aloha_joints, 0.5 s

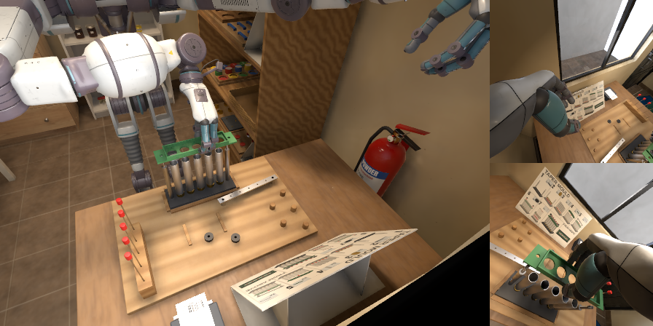R joints 92 13 -93 116 46 -105 94, 537 135 280, 2 -18 -98, 100 2 2, 47, tips 21 23 153, 34 91 154, 10 91 155. L joints 101 37 -19 27 59 -106 -12, 809 542 596, -26 -47 -85, -96 21 18, 42, tips 22 -27 153, 30 -89 155, 6 -89 154. Torso joints 560. Base. Camera 1145 -17 807, -63 32 -71, 41 91 4
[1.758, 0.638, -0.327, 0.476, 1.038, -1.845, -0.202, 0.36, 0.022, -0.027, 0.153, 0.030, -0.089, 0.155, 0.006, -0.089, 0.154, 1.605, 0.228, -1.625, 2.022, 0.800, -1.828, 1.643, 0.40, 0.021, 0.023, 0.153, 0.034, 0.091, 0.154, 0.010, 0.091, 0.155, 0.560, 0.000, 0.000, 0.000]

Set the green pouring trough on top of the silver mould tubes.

[1.762, 0.637, -0.328, 0.472, 1.037, -1.844, -0.204, 0.36, 0.022, -0.026, 0.153, 0.030, -0.089, 0.155, 0.006, -0.090, 0.155, 1.636, 0.231, -1.668, 2.065, 0.843, -1.797, 1.737, 0.27, 0.025, 0.062, 0.142, 0.033, 0.075, 0.151, 0.008, 0.068, 0.147, 0.560, 0.000, 0.000, 0.000]
